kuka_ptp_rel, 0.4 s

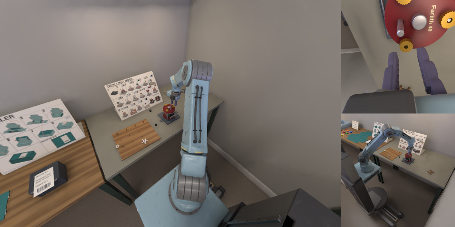R joints 45 42 17 89 -28 62 -140, 527 -312 944, -1 5 -100, 99 13 0, 26. Torso joints 520. Base. Camera 5 135 1511, 57 -44 -70, -61 -79 0

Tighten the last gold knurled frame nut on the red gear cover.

PTP_REL {A1 0.42, A2 0.29, A3 1.40, A4 1.30, A5 -3.60, A6 -3.38, A7 -12.86}
GRIP(25.5)
SET_torso({t1 0.9})
